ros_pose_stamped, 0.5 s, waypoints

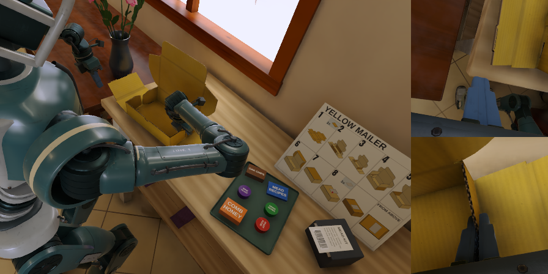R 508 -100 37, 43 0 -90, 1 -100 1, 2. L 378 285 75, 21 -25 -94, -5 -97 24, 0. Base. Camera -77 -538 773, 60 36 -71, 66 -73 18
right_pose: {position: {x: 0.5079, y: -0.1003, z: 0.0373}, orientation: {x: 0.976, y: 0.008, z: 0.218, w: 0.001}}
right_gripper: {position: 0.0022}
left_pose: {position: {x: 0.3775, y: 0.2851, z: 0.0752}, orientation: {x: 0.986, y: -0.012, z: 0.110, w: 0.125}}
left_gripper: {position: 0.0000}
base: {forward: 0.0000, left: 0.0000, turn_left: 0.000}

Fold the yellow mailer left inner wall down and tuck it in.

right_pose: {position: {x: 0.5084, y: -0.1020, z: 0.0278}, orientation: {x: 0.979, y: 0.009, z: 0.205, w: 0.007}}
right_gripper: {position: 0.0000}
left_pose: {position: {x: 0.4645, y: 0.3155, z: 0.0345}, orientation: {x: 0.991, y: -0.005, z: 0.104, w: 0.090}}
base: {forward: 0.0000, left: -0.0001, turn_left: 0.000}
